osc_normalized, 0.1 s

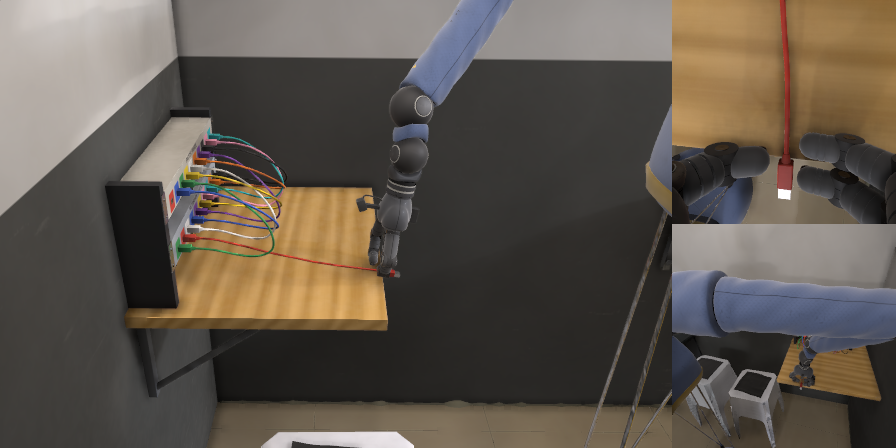R 496 -506 863, 19 11 -98, 3 -99 -10, 23, tips 0 -23 159, 15 22 160, -15 22 161. Base. Camera 593 594 1557, 0 -88 -47, -100 -1 1

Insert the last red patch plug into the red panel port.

[0.000, -0.001, -0.034, 0.000, 0.000, 0.000, 0.71, 0.000, 0.000, 0.000, 0.000, 0.000, 0.000, 0.000, 0.000, 0.000, 0.000, 0.000, 0.000]
